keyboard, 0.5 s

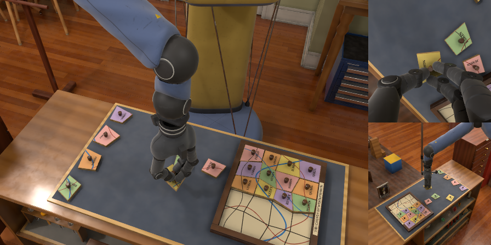R -25 761 518, 0 100 1, 85 0 52, 0, tips 0 -11 176, 15 15 178, -15 4 176. Base. Camera 1646, 0 74 68, 100 0 0

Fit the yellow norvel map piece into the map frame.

> d130 f1 s43 q40
